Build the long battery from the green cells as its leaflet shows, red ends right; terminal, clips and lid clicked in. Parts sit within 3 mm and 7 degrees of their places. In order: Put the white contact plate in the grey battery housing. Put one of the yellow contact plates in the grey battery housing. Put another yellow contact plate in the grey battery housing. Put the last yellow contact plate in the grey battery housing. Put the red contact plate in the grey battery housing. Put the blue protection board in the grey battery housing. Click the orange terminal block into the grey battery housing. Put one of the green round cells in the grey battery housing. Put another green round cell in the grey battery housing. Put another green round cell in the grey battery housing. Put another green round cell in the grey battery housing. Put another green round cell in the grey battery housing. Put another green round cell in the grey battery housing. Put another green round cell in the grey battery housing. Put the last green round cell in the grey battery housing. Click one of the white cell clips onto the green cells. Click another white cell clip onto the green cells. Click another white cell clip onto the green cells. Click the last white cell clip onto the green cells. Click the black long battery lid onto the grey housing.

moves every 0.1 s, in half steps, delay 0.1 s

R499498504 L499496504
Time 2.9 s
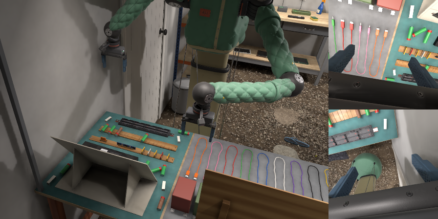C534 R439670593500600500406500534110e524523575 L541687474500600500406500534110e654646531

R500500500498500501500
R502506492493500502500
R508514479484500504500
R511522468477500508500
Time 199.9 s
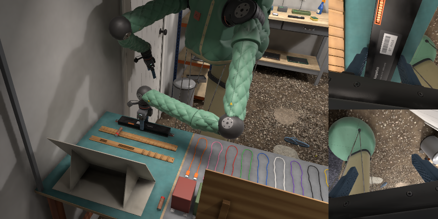C534 R490731702524596515465495593110e450611592 L482746565500600500533500594058e581680489

L501504502
L501496502
L501490502
hold
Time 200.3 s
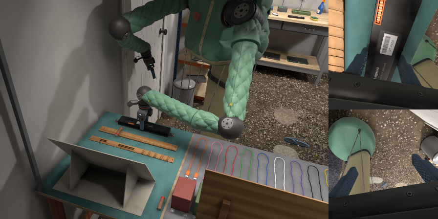C534 R490731701524596515465494593110e450611592 L482746565500600500533500594058e581680489

hold
hold
hold
L501494502
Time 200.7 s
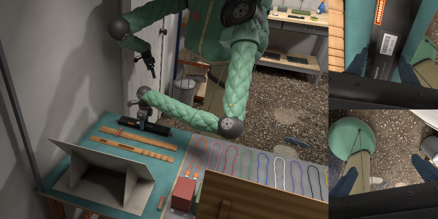C534 R490731701524596515465494593110e450611592 L482746565500600500533500594058e581680489

L501496502500500500518
L501498502
hold
hold
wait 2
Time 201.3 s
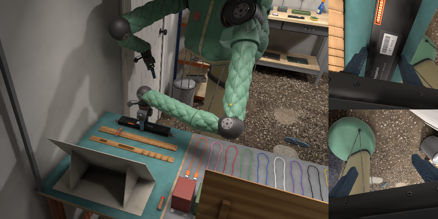C534 R490731701524596515465494593110e450611592 L482746565500600500533500594074e581680489

hold
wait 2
L501478502
L501454504
L503416511
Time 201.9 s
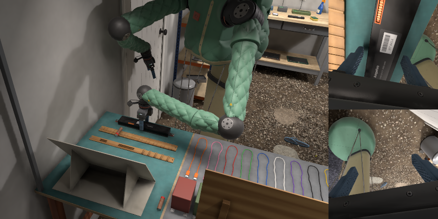C534 R490731701524596515465494593110e450611592 L482743565500600500533500595076e581680488

L507390522e471476484
L515378545e461480492
L524386566
L526396575
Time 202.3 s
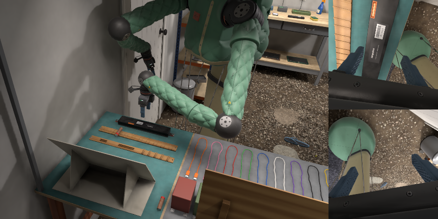C534 R490731701524596515465494593110e450611592 L484722571500600500533500595076e577676486

L523416570
L517442552e451486506
L510462534e456466488
L505482512e473470487
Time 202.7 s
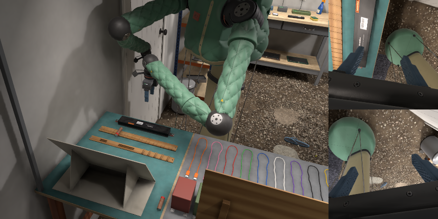C534 R490731702524596515465495593110e450611592 L488707583500600500533500594076e568676489

hold
hold
hold
hold
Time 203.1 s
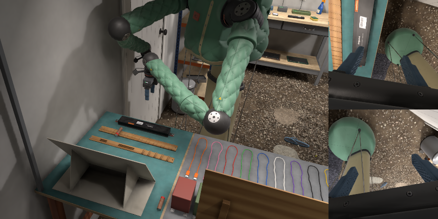C534 R490731701524596515465494593110e450611592 L489706584500600500533500595076e565672487

hold
hold
hold
hold
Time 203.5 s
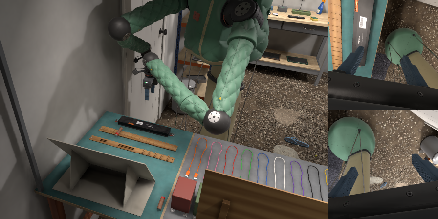C534 R490731701524596515465494593110e451611592 L489706584500600500533500594076e565672487

hold
hold
hold
hold
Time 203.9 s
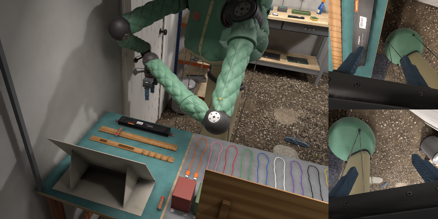C534 R490731701524596515465494593110e450611592 L489706584500600500533500594076e565672487

done
